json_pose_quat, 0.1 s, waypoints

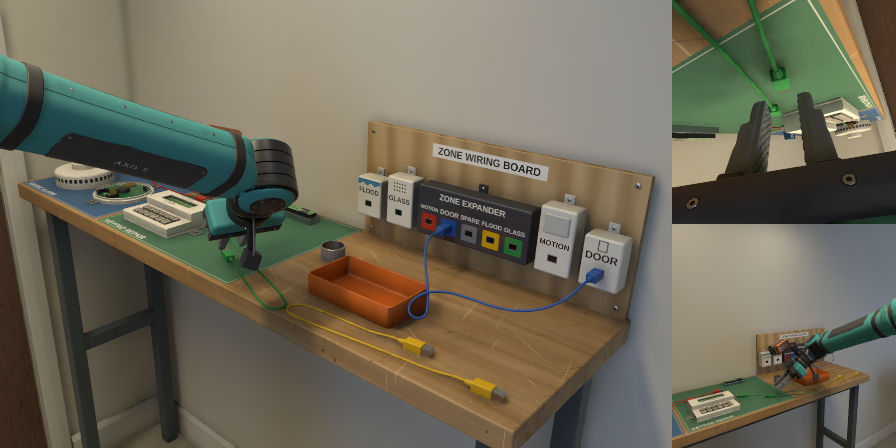R 648 -78 46, 46 57 -68, -78 63 0, 23. Camera -162 -640 447, 85 39 -36, 43 -91 1
{"arm": {"position": [0.648, -0.078, 0.046], "rotation": [0.361, -0.395, 0.827, 0.172], "gripper": 0.023}}

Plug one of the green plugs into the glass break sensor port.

{"arm": {"position": [0.662, -0.062, 0.018], "rotation": [0.373, -0.390, 0.823, 0.176]}}
